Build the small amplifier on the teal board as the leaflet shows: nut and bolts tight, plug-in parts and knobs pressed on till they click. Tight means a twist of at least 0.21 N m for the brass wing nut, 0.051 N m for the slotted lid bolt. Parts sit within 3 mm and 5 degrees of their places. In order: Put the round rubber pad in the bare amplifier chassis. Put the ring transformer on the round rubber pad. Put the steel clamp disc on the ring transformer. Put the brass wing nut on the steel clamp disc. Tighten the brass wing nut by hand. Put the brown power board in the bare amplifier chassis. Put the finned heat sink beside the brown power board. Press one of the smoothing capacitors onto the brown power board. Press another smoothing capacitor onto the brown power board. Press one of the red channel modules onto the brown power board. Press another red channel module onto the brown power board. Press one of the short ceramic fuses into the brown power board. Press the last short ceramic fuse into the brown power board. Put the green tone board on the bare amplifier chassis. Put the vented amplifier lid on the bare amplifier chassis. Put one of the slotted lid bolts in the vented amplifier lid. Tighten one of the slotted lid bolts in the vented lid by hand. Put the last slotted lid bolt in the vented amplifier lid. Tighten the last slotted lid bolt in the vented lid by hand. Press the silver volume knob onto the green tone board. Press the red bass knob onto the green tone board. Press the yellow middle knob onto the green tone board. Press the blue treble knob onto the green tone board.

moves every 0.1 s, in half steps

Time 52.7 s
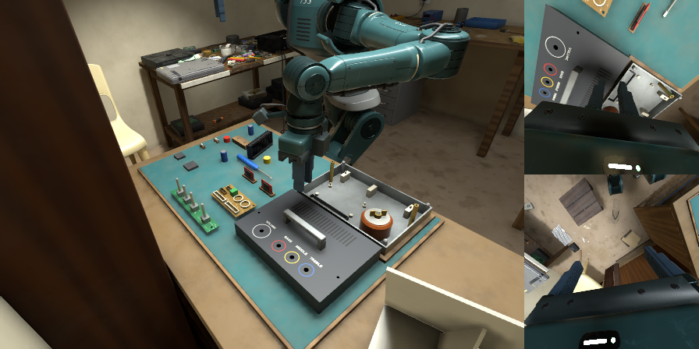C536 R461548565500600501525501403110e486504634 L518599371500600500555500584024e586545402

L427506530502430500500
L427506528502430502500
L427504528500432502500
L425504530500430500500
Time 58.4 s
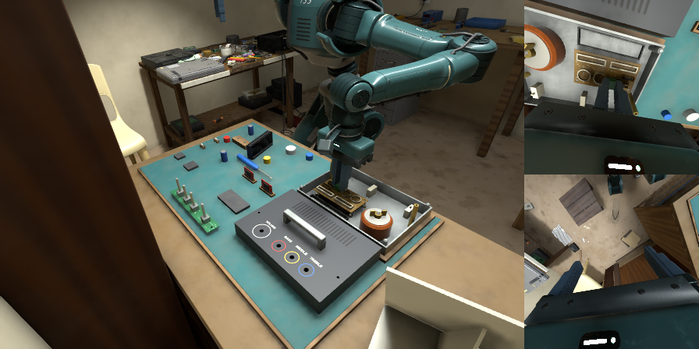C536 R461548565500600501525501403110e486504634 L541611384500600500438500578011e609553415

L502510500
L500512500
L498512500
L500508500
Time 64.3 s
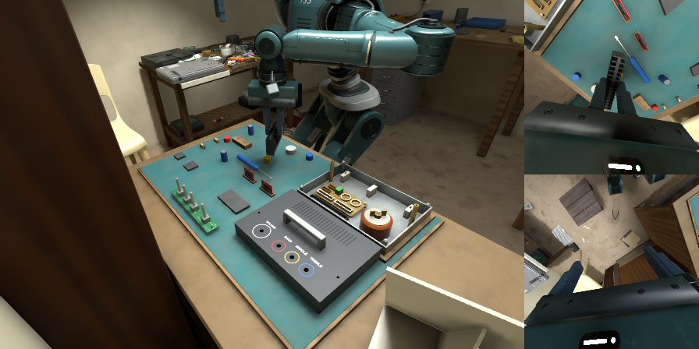C536 R461548565500600501525501403110e486504634 L507594417500600501402500520019e578543400

Re498504498 L561494394498440500500e575528522
L561494392498440500500e563528524
L559492394500442500500
L559494392500440498500
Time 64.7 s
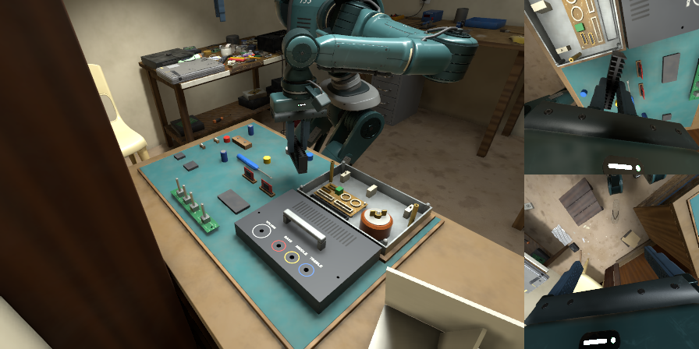C536 R461548565500600501525501403110e485504634 L518593397499600501402500481019e592548405

L559494394498440498500
L555496400498444500500
L547510417498454500500e512506506
L532524441498468500500e508506504
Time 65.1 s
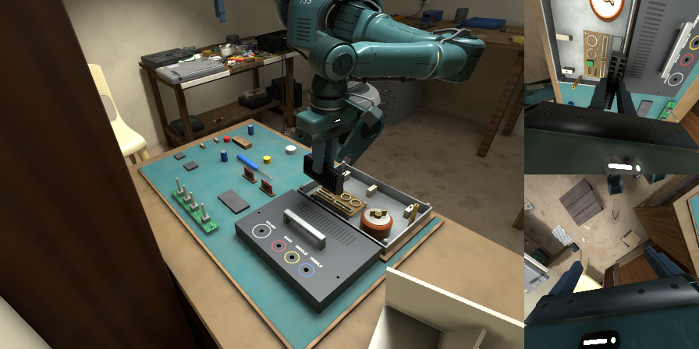C536 R461548565500600501525501403110e485505634 L529593376500600500417500444019e597549407

L517538467500482500500e504502502
L506546484500492500500e504500502
L502548496e504500502
L500544500e504500502
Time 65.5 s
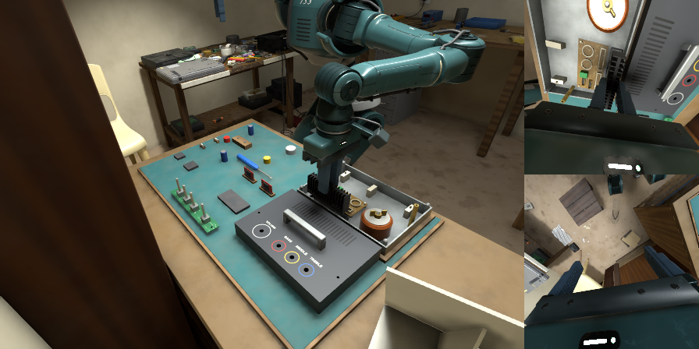C536 R461548565500600501525501403110e485505634 L532604372500600500422500437019e598550407

L498528500e500500500
L498510500e500500500
Le500500500
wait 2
L500504502500500498500
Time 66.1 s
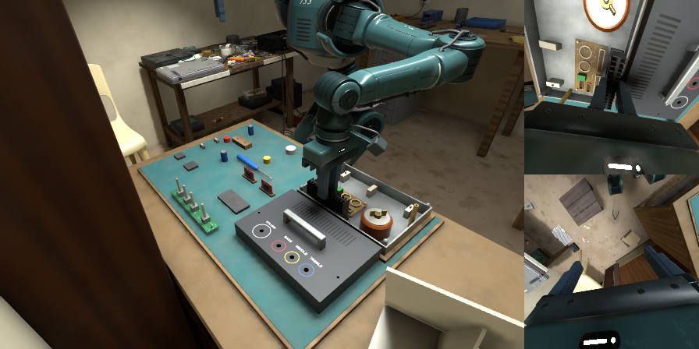C536 R461548565500600501525501403110e485505634 L532606372500600500422500438019e598550407

L500508502500500496500
L498510500
L500510500
L500510500
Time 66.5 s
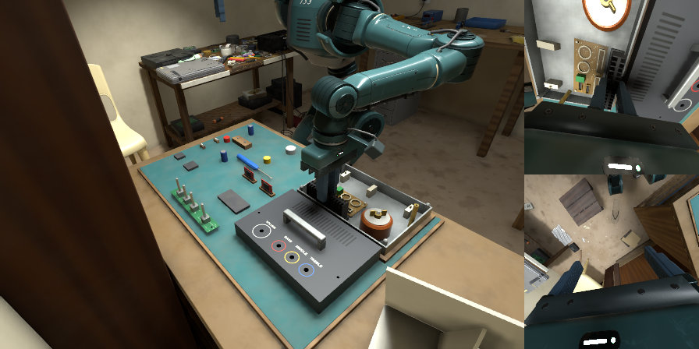C536 R460548565500600501525501403110e485505634 L531608372502600500422501437019e597549407

L500512500
hold
hold
hold
L500504500502500500510
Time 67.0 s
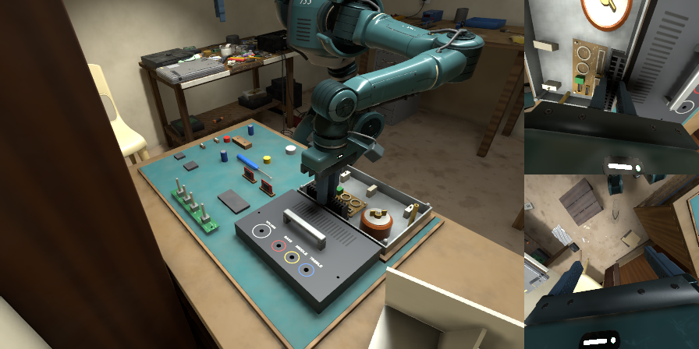C536 R461548565500600501525501403110e485505634 L531610372501600500422501438019e597549407

L500504500502500500508
hold
hold
hold
hold
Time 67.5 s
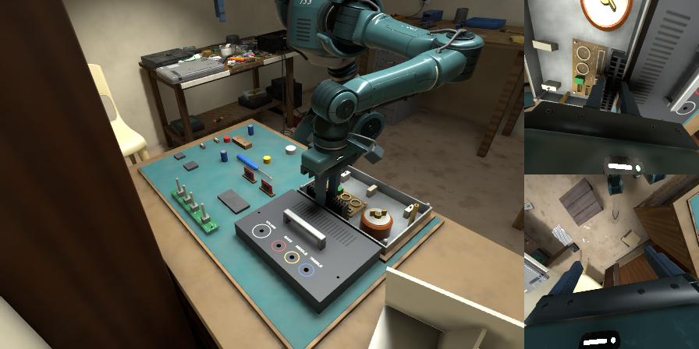C536 R461548565500600501525501403110e485505634 L531610372501600501422502438027e597549407

L500472500
L496446506500500500503
L473440525498502500500
L449452546500506500500
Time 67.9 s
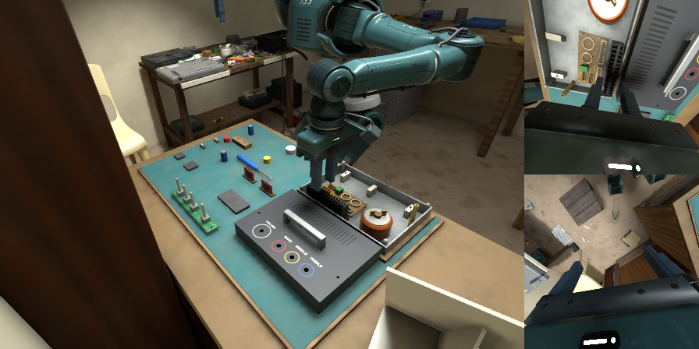C536 R461548565500600501525501403110e485505634 L528600375501600500421501438030e596549407

L424476566500510500500
L412496579500512500500
L403504585500512500500
L403504585502510502500
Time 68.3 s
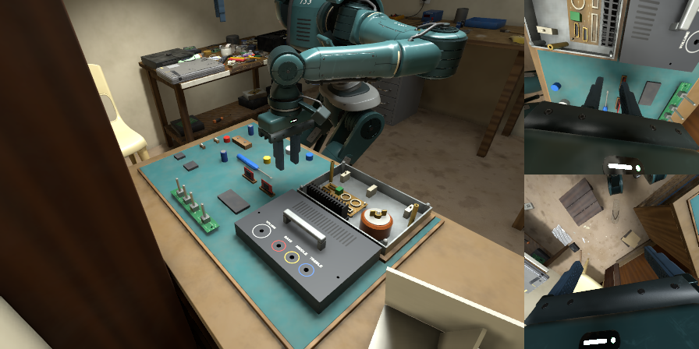C536 R461548565500600501525501403110e485505634 L509599392501600500416501445030e585545402

L403504585502512502500
L405504585500512502500
Re500500502 L405504585500512500500e400472489
L403504585500512502500e392468497
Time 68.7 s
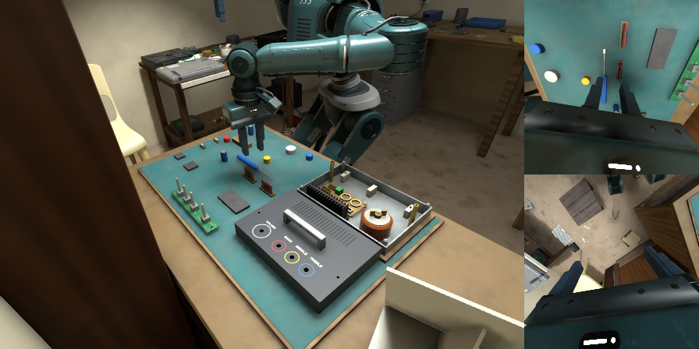C536 R461548565500600501525501403110e485505634 L489600410501600500412501453030e565541398

L405502581500510502500
L411508581502510502500
L426514566502510502500
L446524548
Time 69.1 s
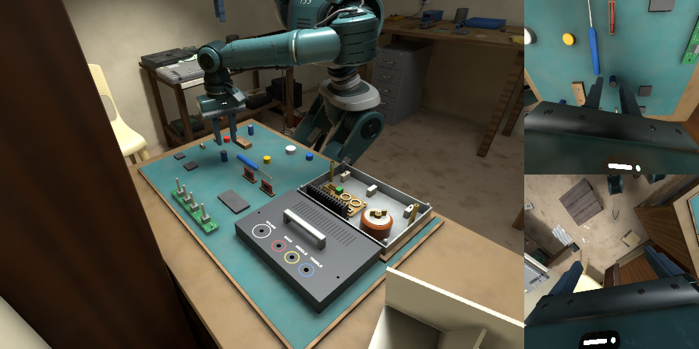C536 R460548565500600501525501403110e485505634 L472602425500600500409500459030e544537401

L471536525500504500500
L488542510
L498530500
hold
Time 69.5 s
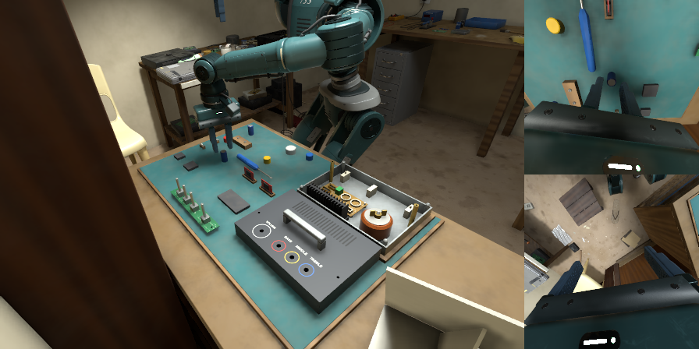C536 R461548565500600501525501403110e485505634 L469609428501600500408500460030e538538402

hold
hold
hold
L500512500
L498524502
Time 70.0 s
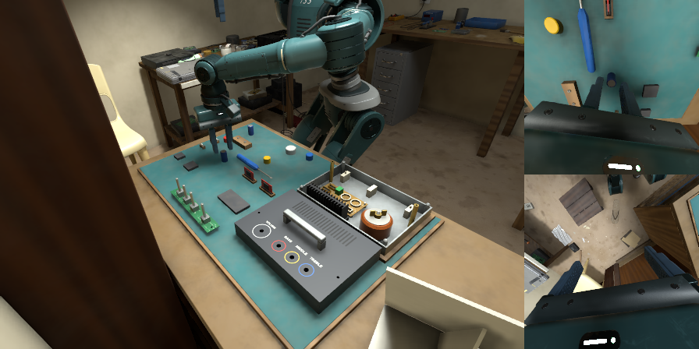C536 R461548565500600501525501403110e485505634 L469610428500600500408500460030e538539402

L500528502
L500524500
L500514500
hold
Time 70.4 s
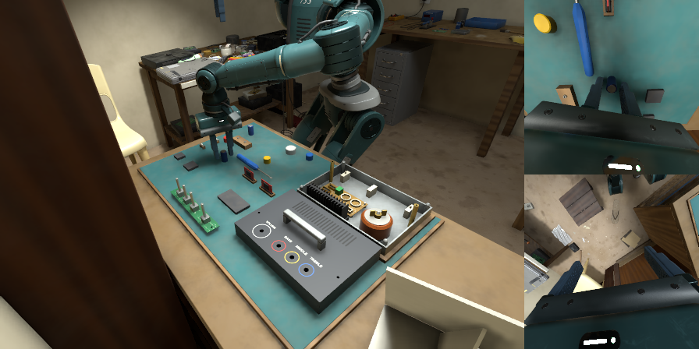C536 R461548565500600501525501403110e485505634 L469614428500600500408500460030e537540402

hold
L500500500500500500478
hold
hold
hold
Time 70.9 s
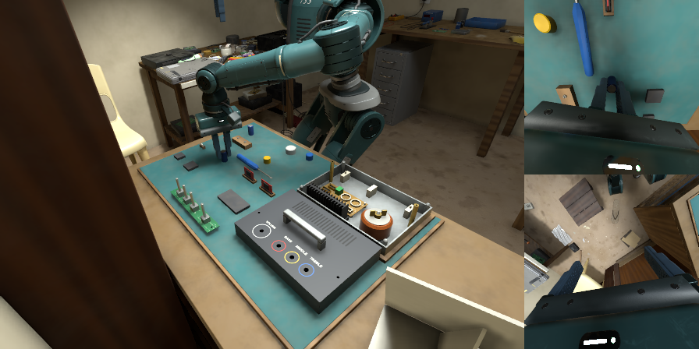C536 R461548565500600501525501403110e485505634 L469615428500600500408500460017e537540402

hold
hold
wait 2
L500472500
L504444498e510476498
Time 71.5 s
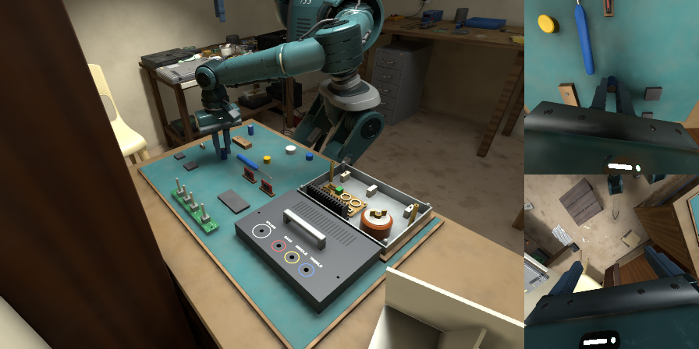C536 R460548565500600501525501403110e485505634 L469611428500600500408500460016e538540402

L520430487500498500500
L543438471500496500500
L570458452500492500500
L592480437500490500500
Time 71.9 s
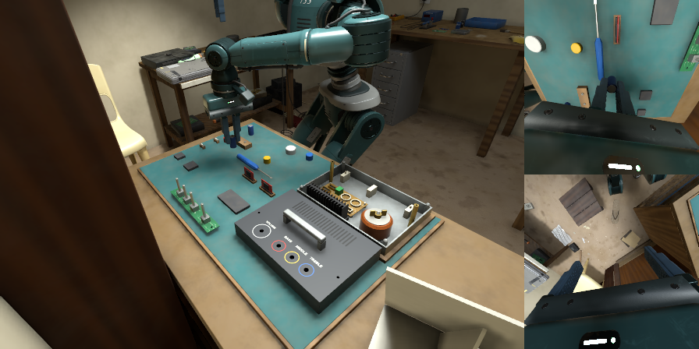C536 R460548565500600501525501403110e485505634 L480600420500600500410500456016e549537400

L604492429500490500500
L606496427500490498500
L604496429500490498500
L604494429498490498500
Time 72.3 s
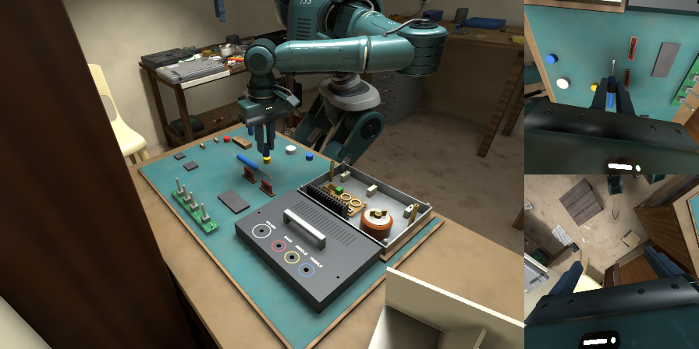C536 R460548565500600501525501403110e485505634 L502598405500600500414500450016e575542399

L604494429498490500500
L604494429500490500500e595536535
L606496427500490498500e587536539
L604496429500490498500e575530540
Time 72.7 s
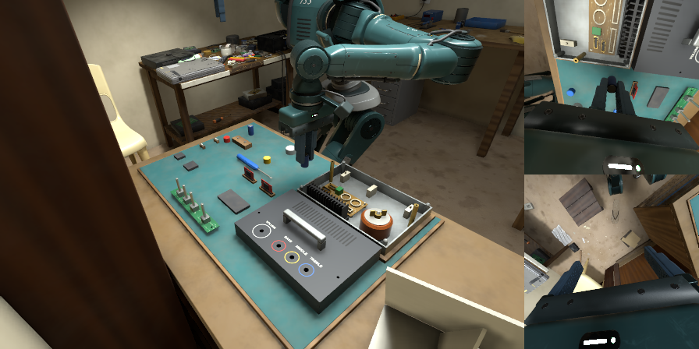C536 R461548565500600501525501403110e485505634 L522597392499600500417500444016e595550406

L604496427498490498500e565524540
L602496429498490498500e555520538
L586506441500492498500
L567518454500494500500
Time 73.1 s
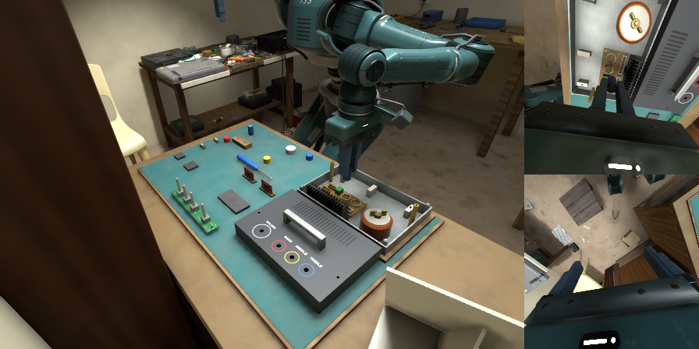C536 R461548565500600501525501403110e485505634 L544598377500600501421500438016e607554414

L541534471
L518546487
L504552496e504506504
L500548498e498508500
